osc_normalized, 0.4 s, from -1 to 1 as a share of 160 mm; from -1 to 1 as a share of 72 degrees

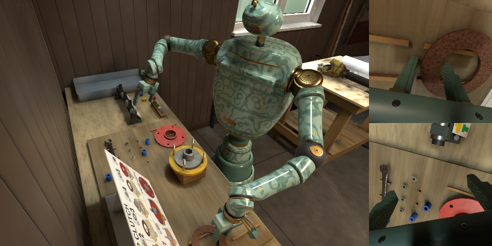R 395 -418 198, 29 -17 -94, -95 -13 -27, 110. L 597 282 36, 18 -5 -98, 93 -32 18, 40. Base. Camera 988 414 832, -60 -52 -61, -69 72 5

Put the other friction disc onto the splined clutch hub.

[0.000, 0.000, 0.000, 0.000, 0.000, 0.000, -1.00, 0.001, -0.002, -0.004, 0.000, 0.000, 0.000, 0.73, 0.000, 0.000, 0.000]
